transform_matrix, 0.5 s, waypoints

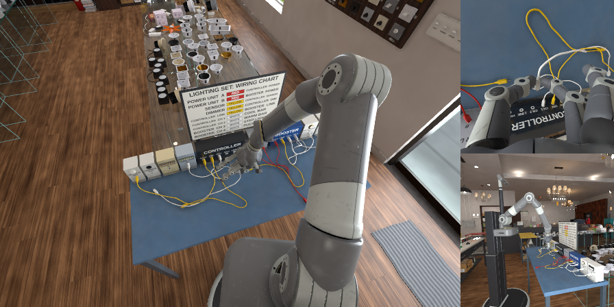R 528 162 122, -8 28 -96, -37 89 28, 5, tips 0 -14 175, 30 94 176, 0 15 178, -30 107 171. Base. Head 5 54. Camera 13 163 969, 58 5 -81, 9 -100 0
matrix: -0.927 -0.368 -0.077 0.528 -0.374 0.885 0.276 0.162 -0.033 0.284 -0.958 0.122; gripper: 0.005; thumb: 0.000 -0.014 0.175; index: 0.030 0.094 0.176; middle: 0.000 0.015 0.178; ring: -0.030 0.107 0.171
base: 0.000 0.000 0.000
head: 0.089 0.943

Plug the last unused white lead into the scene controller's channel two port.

matrix: -0.933 -0.317 -0.172 0.603 -0.358 0.763 0.538 0.199 -0.040 0.563 -0.825 0.062; gripper: 0.000; thumb: 0.000 0.008 0.164; middle: 0.000 -0.020 0.158; ring: -0.030 0.108 0.171
